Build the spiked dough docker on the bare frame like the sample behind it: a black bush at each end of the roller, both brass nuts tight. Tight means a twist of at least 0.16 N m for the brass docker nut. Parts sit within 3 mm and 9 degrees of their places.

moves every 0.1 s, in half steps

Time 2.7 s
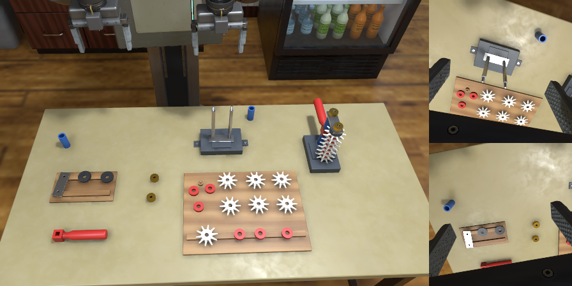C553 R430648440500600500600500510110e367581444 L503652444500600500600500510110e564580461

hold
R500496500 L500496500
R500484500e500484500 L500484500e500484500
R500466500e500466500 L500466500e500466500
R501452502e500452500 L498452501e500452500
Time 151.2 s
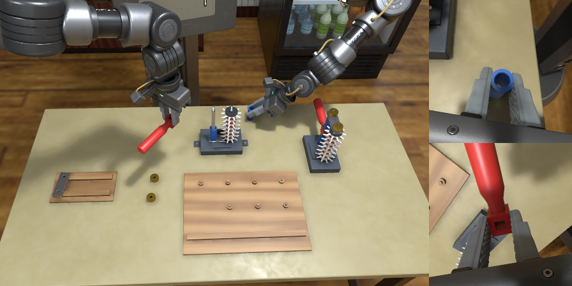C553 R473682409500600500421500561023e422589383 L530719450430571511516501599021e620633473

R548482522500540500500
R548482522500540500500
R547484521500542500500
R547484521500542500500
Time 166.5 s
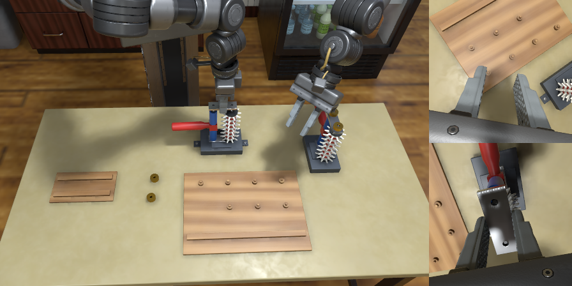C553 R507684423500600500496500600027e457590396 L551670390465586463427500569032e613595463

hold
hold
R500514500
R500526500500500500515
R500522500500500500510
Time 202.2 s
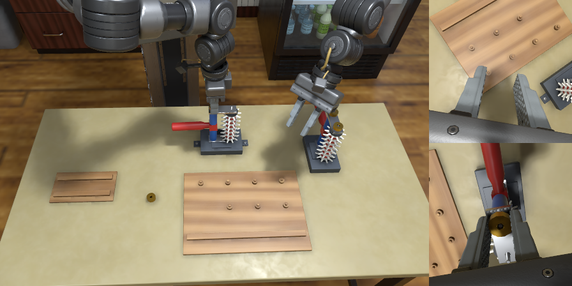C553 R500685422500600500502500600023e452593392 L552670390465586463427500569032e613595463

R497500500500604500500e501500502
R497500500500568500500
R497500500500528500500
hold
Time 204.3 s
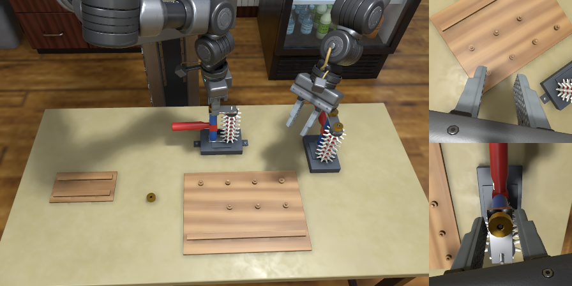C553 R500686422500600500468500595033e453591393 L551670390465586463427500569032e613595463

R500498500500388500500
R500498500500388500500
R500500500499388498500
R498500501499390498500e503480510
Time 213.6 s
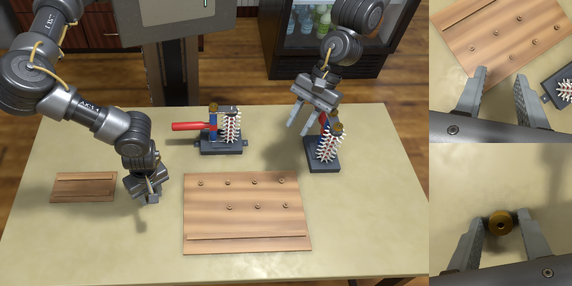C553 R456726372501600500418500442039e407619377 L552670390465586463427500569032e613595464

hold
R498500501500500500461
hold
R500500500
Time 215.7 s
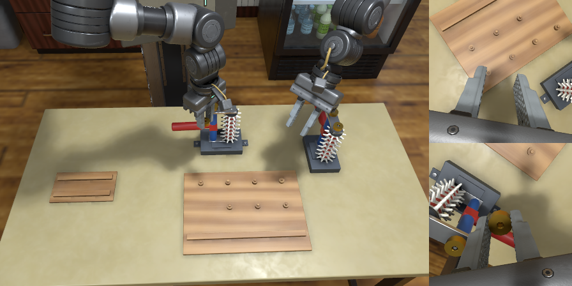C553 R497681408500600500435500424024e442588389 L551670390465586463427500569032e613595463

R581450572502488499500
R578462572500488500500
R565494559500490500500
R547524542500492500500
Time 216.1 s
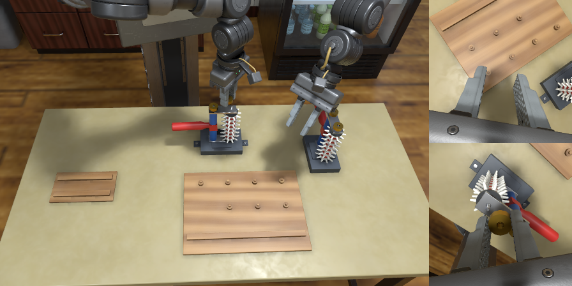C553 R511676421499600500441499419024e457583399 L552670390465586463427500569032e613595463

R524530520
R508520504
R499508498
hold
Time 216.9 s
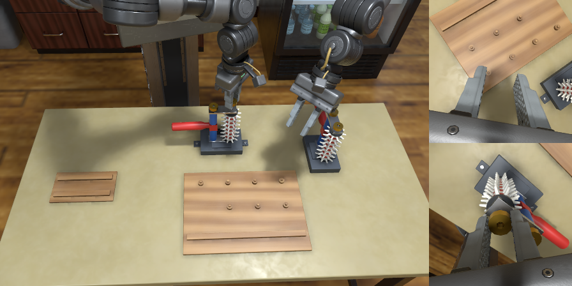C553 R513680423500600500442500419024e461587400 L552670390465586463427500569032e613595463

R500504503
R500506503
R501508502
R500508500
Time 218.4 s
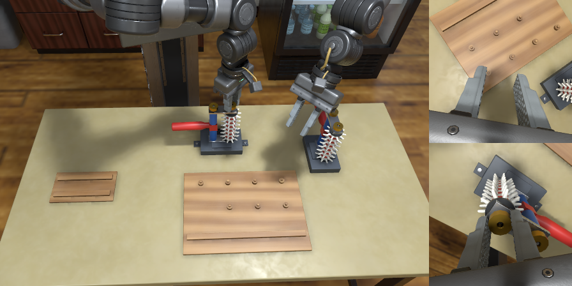C553 R513684423500600500427500431024e462591399 L551670390465586463427500569032e613595463

R501500502500608500500e500520493
R500500500500610500500e499502498
R500500500502610499500e498496501
R498500501500610500500
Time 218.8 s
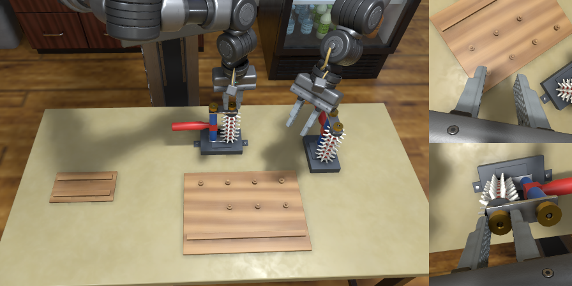C553 R513684423500600500400500500024e462592398 L551670390465586463427500569032e613595463

R498500501500610500500e500500500
R498500501500610500500e500498500
R498500501500610500500e499500498
R498500501500610500500e498494501
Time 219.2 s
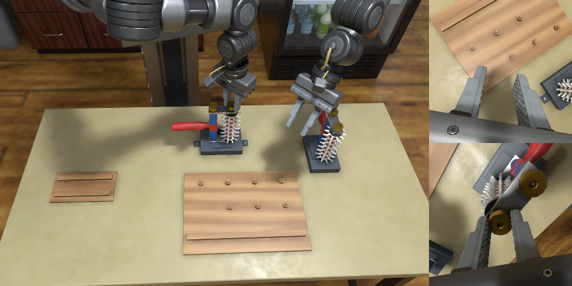C553 R514684423500600500428500569024e462593398 L552670390465586463427500569032e613595463

R498500501500610500500
R498500501500610500500e498506497
R497500502500610500500e500500500
R497500502500610500500e500498500
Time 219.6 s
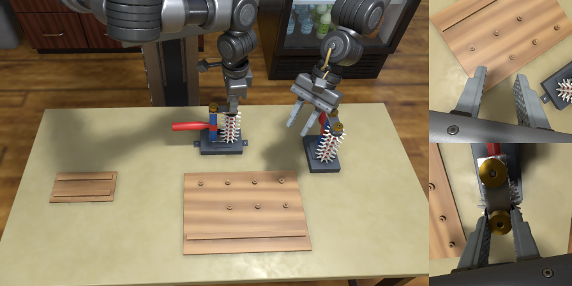C553 R514684423500600500496500600024e462593398 L552670390465586463427500569032e613595464

R497502502500610500500
R497502502500586500500
R497500502500546500500
R498500504500514500500
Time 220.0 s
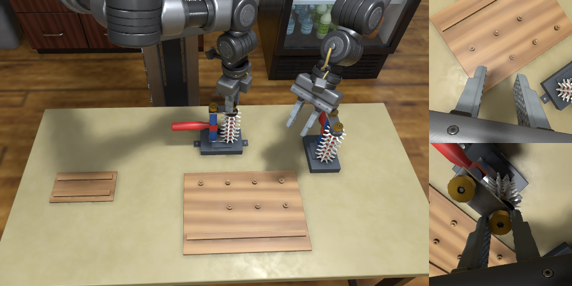C553 R514684423500600500552500586024e462595397 L552670390465586463427500569032e613595463

hold
hold
R498498501500500500500
hold
hold
hold
R498500501500500500500
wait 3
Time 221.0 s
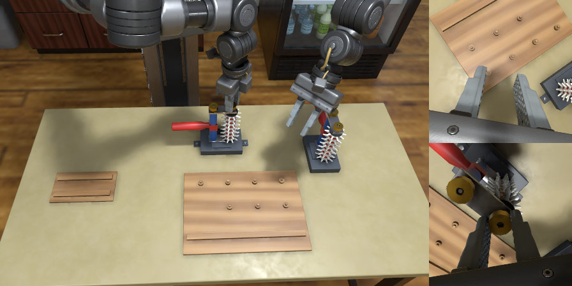C553 R514684423500600500553500585024e462595397 L552670390465586463427500569032e613595463

R498500501500498500514
R498500501500490500509
R500500503500478500500
R500500503500444500500
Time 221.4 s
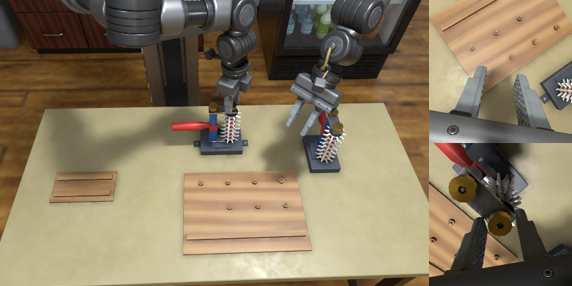C553 R513684423500600500544500590033e462595397 L551670390465586463427500569032e613595463

R500500500500412500500
R500500500500394500500e503476510
R499500498500390500500
R500498500500388500500
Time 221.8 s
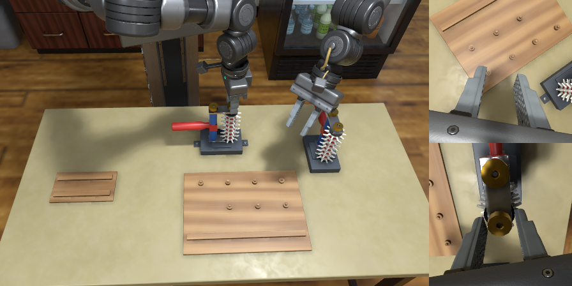C553 R513684423500600500472500596033e462591399 L552670390465586463427500569032e613595463

R500498500500390500500
R500500500500388500500e503472515
R498500501500390500500
R498500501499390498500
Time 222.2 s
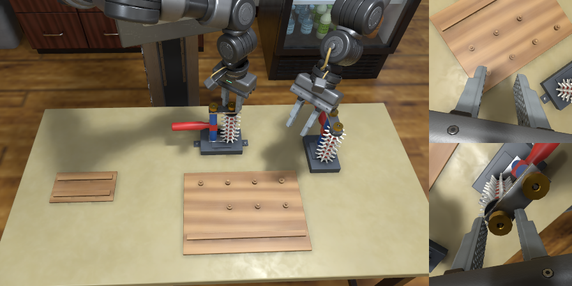C553 R513684423500600500413500549033e463586401 L552670390465586463427500569032e613595463

R500500500499388498500
R499500498500388500500
R500498500500390500500e507474520
R500498500500390500500
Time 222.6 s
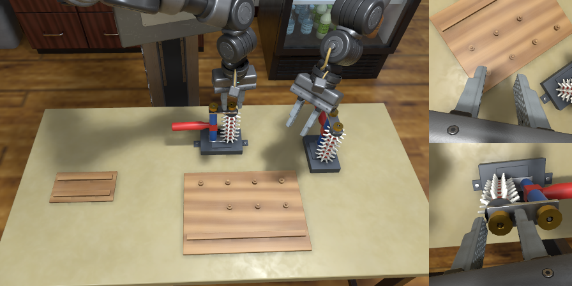C553 R513684423500600500403500474033e463582404 L551670390465586463427500569032e613595463

R500498500499388498500
R500500500499388498500
R500500500500388500500e507476520
R498500501500388500500e504490509
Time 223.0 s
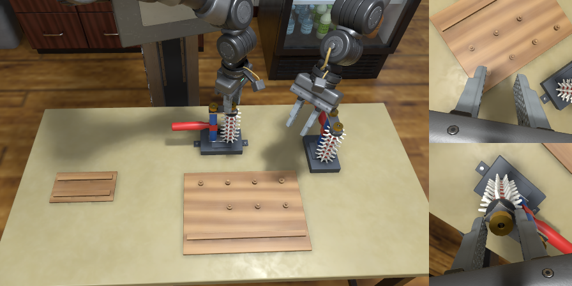C553 R513684423500600500450500414033e464577408 L551670390465586463427500569032e613595463

R500500500500388500500
R498500501500390500500e499504498
R500498500500390500500e500502500
R500500500500388500500
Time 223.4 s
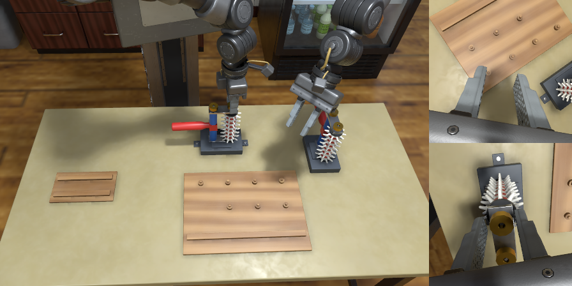C553 R513684423500600500525500403033e464577408 L551670390465586463427500569032e613595463

R500500500500388500500e500504497
R500500500500390500500
R500500500500390500500e497504495
R499500498500388500500
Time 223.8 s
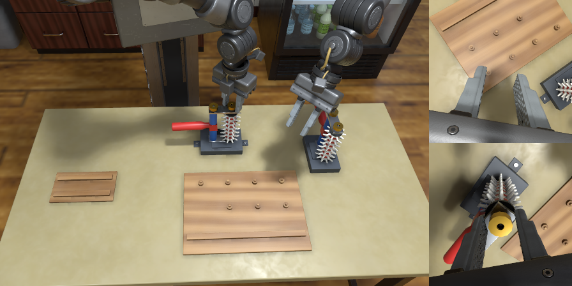C553 R514684423500600500586500449033e465577408 L552670390465586463427500569032e613595463

R498500501500396500500e500498500
R500498500500434500500
R500500500500472500500
hold
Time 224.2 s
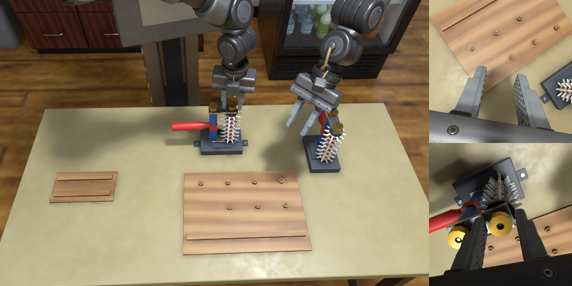C553 R513684423500600500599500487033e465577409 L551670390465586463427500569032e613595463

hold
hold
R498500501500544500467
R498500501500588500500
R500500500500610500500
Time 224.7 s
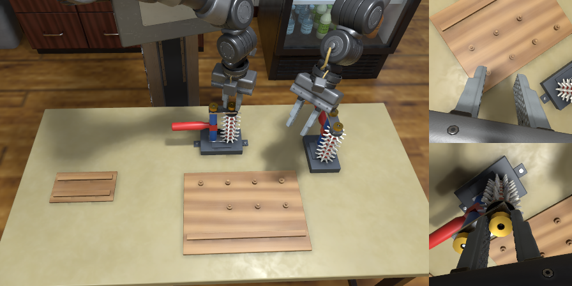C553 R513684423500600500591500459024e464578407 L552670390465586463427500569032e613595463

R500500500500610500500
R500500500500610500500
R498500501500610500500
R498500501500612500500
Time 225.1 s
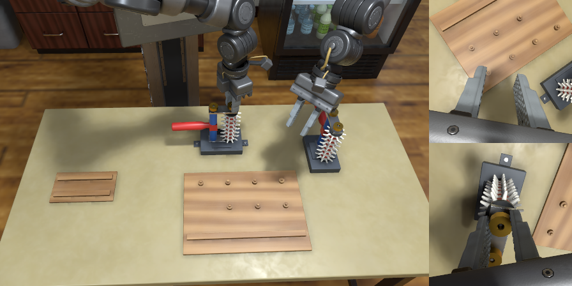C553 R514684423500600500537500407023e463583403 L552670390465586463427500569032e613595463

R498500501500612500500
R498500501500610500500e496520488
R498500501500610500500
R498500501500610500500
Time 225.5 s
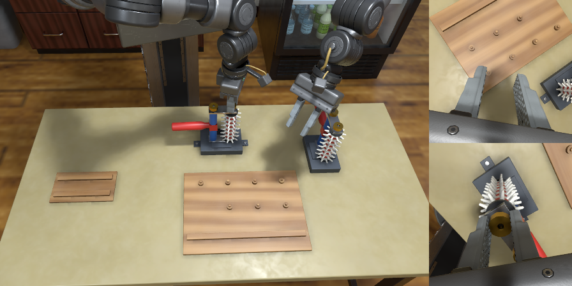C553 R514684423500600500461500408023e463588401 L552670390465586463427500569032e613595463

R500500503500612500500
R500500503500612500500
R500500503500612500500e499520491
R500500503500610500500e499504498
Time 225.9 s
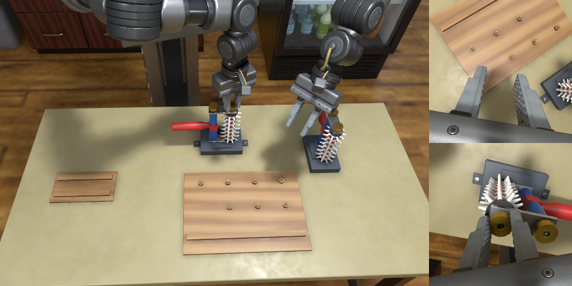C553 R513684423500600500408500462023e462593398 L551670390465586463427500569032e613595463

R500500503500610500500e498494501
R500500503500610500500
R500500503500610500500e499500498
R501500504500612500500e501498502
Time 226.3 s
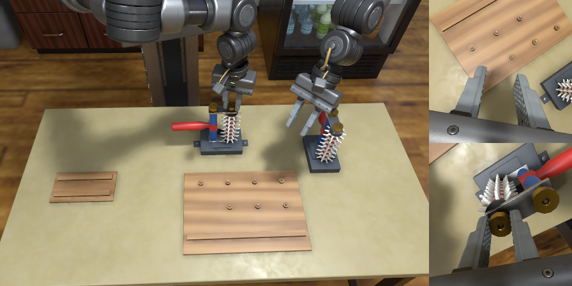C553 R513684423500600500407500537023e462593398 L551670390465586463427500569032e613595463

R501500504500612500500
R501500504500612500500e499500498
R502500503502610499500e500498500
R502500503502610499500
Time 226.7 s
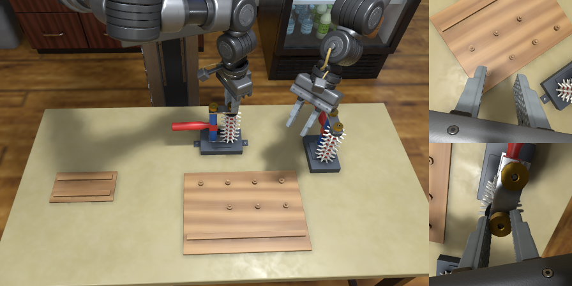C553 R513684423500600500460500592023e462593398 L551670390465586463427500569032e613595463

R502500503500610500500e501498502
R501500502500612500500e500492503
R501500502499604498500
R501500502499568498500
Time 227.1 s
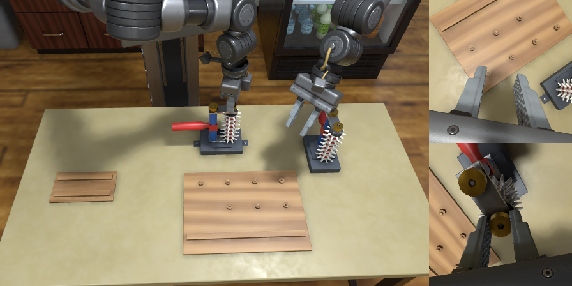C553 R513684423500600500534500594023e462593398 L551670390465586463427500569032e613595463

R501500502502528499500
hold
hold
R501500502500500500500
hold
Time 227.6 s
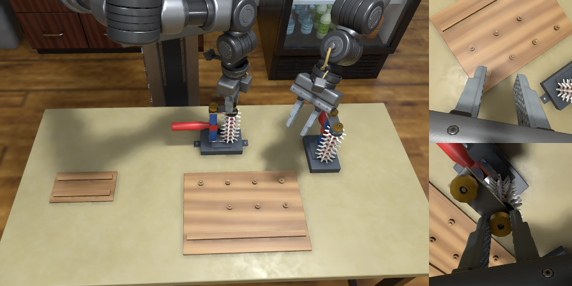C553 R513684423500600500546500589023e462594398 L551670390465586463427500569032e613595463

hold
R501500502500492500515 L516500506
R501500502500478500510 L533500511
R501500502500440500500 L554500518
R501500502500406500500e500478507 L564500521
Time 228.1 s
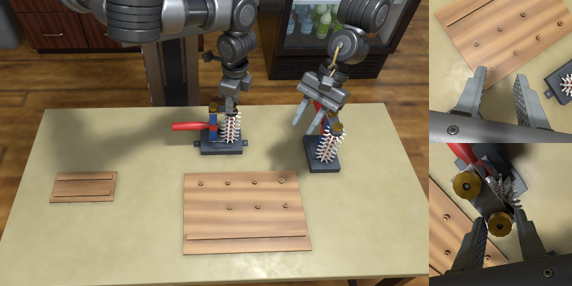C553 R513684423500600500528500596033e462593398 L557670392465586463427500569032e615596468

R500500500500386500500 L560500519
R499500498500382500500 L545498515
R499500498500382500500e501474512 L525500507
R499498498500382500500
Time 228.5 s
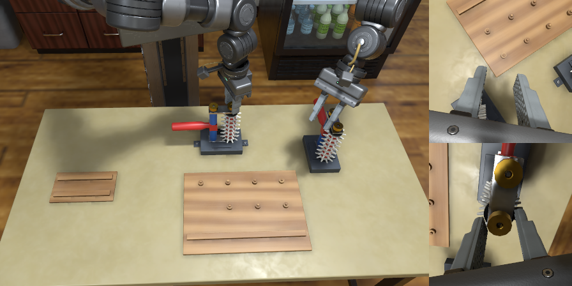C553 R514685423500600500450500587033e463588400 L567670395465586463427500569032e619597475

R500498500500380500500
R498500501500380500500e502472516
R498500501500380500500
R500498500500380500500
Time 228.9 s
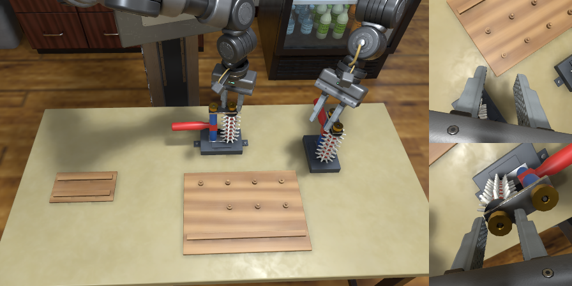C553 R513685423500600500402500520033e463583404 L567670395465586463427500569032e619598475

R500498500500382500500
R500500500500382500500e507476520
R500500500500382500500
R500500500500380500500
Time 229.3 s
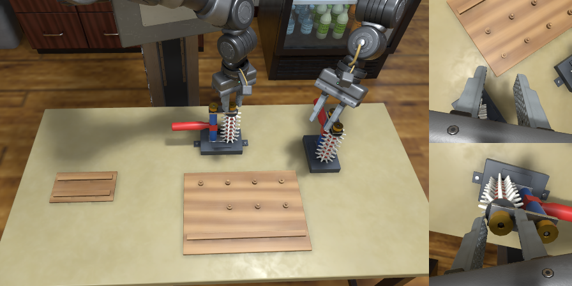C553 R513684423500600500419499442033e465578408 L567670395465586463427500569032e619597475

R500500500502380499500e497492502
R500500500502382499500e497498500
R499500498500382500500e497504495
R498500501500382500500
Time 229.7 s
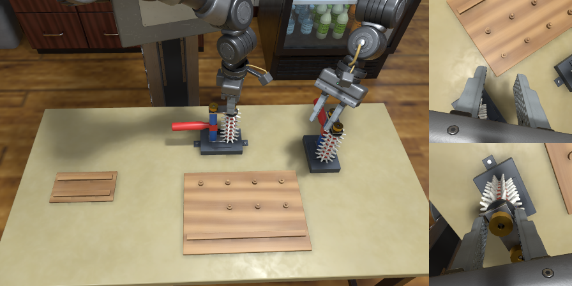C553 R513684423500600500489500401033e465577408 L567670395465586463427500569032e619598475

R500500503500382500500e500502497
R500498500500380500500
R500500500500380500500e498504494
R499500498500382500500
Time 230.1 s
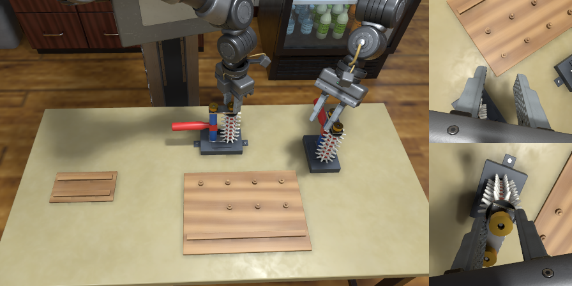C553 R513684423500600500565500424033e465577408 L567670395465586463427500569032e619597475

R500500500500380500500e498504497
R500498500499388498500e500502500
R498500501500426500500
R498500501500470500500
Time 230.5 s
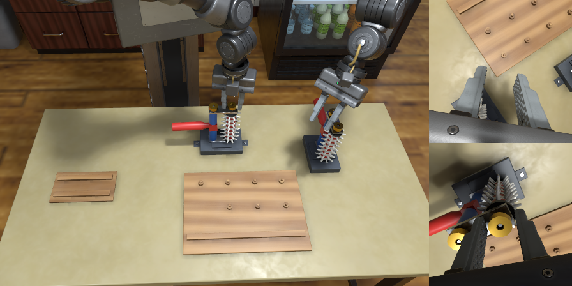C553 R513684423500600500599500487033e465577408 L567670395465586463427500569032e619597475

R500500500
hold
hold
R498500501500544500467
